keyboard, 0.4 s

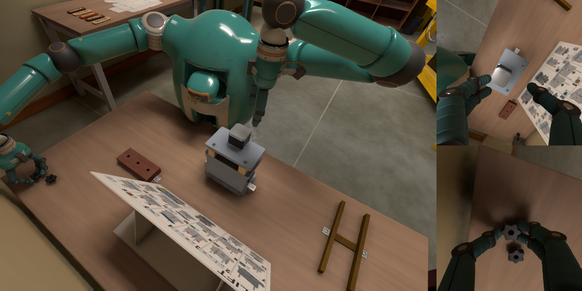R -599 661 404, 1 100 -1, 27 1 96, 23, tips 0 -20 145, 12 21 146, -12 19 146. L 117 350 427, -1 100 0, -13 0 -99, 60, tips 0 39 145, 12 -38 146, -12 -38 146. Base. Camera 682, 4 75 66, 100 -6 0

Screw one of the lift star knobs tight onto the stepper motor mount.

R> d24 r51 w4 q10 x15 L> x1
